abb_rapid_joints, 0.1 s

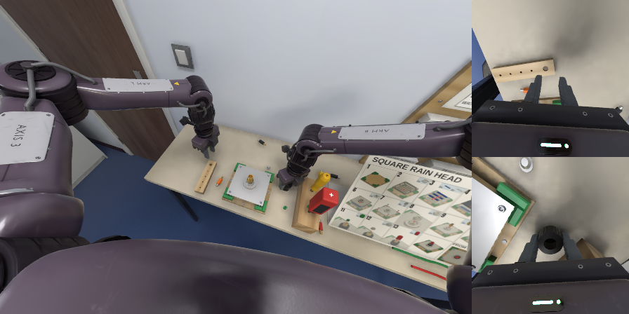R joints 99 30 -128 101 -56 2 -53, 455 -154 21, 0 0 -100, 52 -86 0, 42. L joints 100 36 -114 92 -71 8 34, 514 188 100, 0 0 -100, 93 -37 0, 30. Torso joints 785. Base. Camera 129 12 636, 58 9 -81, 16 -99 0
T_ROB_R: MoveAbsJ [99.4,30.1,-128.3,100.5,-55.7,2.1,-52.8], vmax, fine, tool0;
T_ROB_R: g_MoveTo 41.8;
T_ROB_L: MoveAbsJ [100.3,36.1,-114.4,91.9,-71.3,7.6,33.9], vmax, fine, tool0;
T_ROB_L: g_MoveTo 30.4;
Set_torso [784.6];
Set_base [0.0,0.0,0.0];

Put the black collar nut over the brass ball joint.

T_ROB_R: MoveAbsJ [99.5,30.0,-128.3,100.5,-55.8,2.2,-52.8], vmax, fine, tool0;
T_ROB_R: g_MoveTo 35.8;
Set_base [0.1,0.1,0.0];
